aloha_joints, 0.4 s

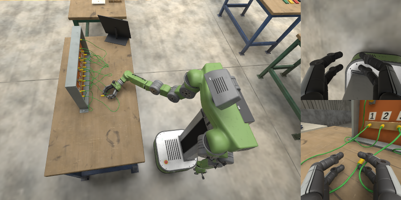R joints 41 26 34 23 100 -89 24, 681 -410 871, 77 55 -31, 58 -81 0, 34, tips 18 -25 147, 18 25 147, -18 26 147, -18 -25 146. L joints -17 -55 37 23 2 -25 -153, -146 274 412, -27 11 -96, 96 1 -27, 40, tips 18 28 147, 18 -28 147, -18 -28 147, -18 28 147. Torso joints 639. Base. Camera 503 358 2112, -14 -48 -87, -99 14 8
[-0.296, -0.964, 0.650, 0.399, 0.034, -0.444, -2.666, 0.32, 0.018, 0.028, 0.147, 0.018, -0.028, 0.147, -0.018, -0.028, 0.147, -0.018, 0.028, 0.147, 0.712, 0.461, 0.592, 0.393, 1.737, -1.555, 0.413, 0.27, 0.018, -0.025, 0.147, 0.018, 0.025, 0.147, -0.018, 0.026, 0.147, -0.018, -0.025, 0.146, 0.639, 0.000, 0.000, 0.000]

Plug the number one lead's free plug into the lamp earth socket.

[-0.296, -0.965, 0.651, 0.399, 0.034, -0.445, -2.666, 0.32, 0.018, 0.028, 0.147, 0.018, -0.028, 0.146, -0.018, -0.028, 0.146, -0.018, 0.028, 0.146, 0.749, 0.702, 0.414, 0.289, 1.758, -1.587, 0.374, 0.27, 0.018, -0.025, 0.146, 0.018, 0.025, 0.147, -0.018, 0.026, 0.147, -0.018, -0.025, 0.146, 0.639, 0.000, 0.000, 0.000]
